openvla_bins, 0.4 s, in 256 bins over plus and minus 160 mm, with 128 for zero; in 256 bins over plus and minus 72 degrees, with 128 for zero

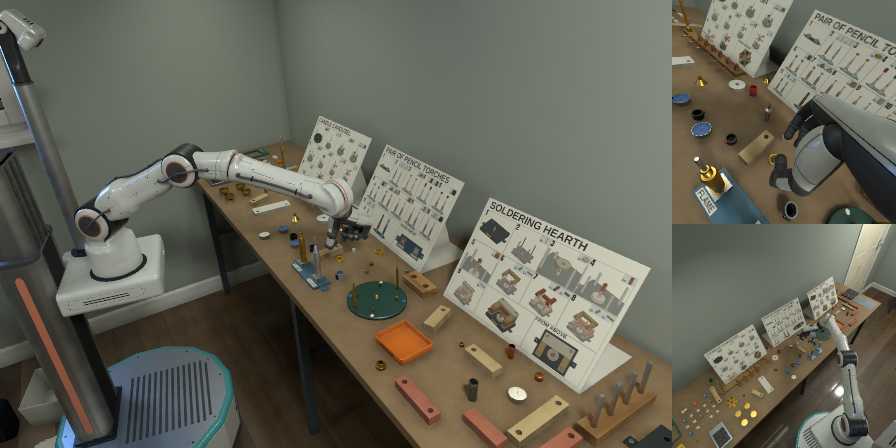R 12 58 1481, -18 76 62, 60 -41 68, 18, tips 24 39 155, 24 94 156, 9 62 105, -14 57 94, -31 56 85. Base. Camera 827, -7 -88 -48

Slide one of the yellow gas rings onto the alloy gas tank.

130 148 139 128 128 128 34 128 128 128 128 128 128 128 128 128 128 128 128 128 128 128 128 128 128
